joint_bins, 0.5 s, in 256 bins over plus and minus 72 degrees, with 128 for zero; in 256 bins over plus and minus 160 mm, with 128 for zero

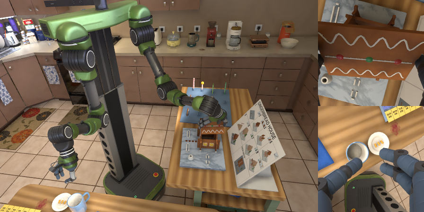R joints 61 -7 132 15 -103 109, 231 -548 157, -28 -35 -90, -93 -12 34, 23, tips 0 -21 145, 12 20 147, -12 20 147. L joints -17 35 73 -44 -100 -144, 627 158 176, -30 30 -90, 77 64 -5, 126, tips 0 71 146, 12 -75 146, -12 -74 146. Torso joints 752. Base. Camera 973 -686 942, -54 61 -57, 78 63 -6

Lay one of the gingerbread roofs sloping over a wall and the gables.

128 128 128 128 128 128 48 128 128 128 128 128 128 128 128 128 125 126 124 126 134 127 230 128 128 128 128 128 128 128 128 128 128 128 128 128
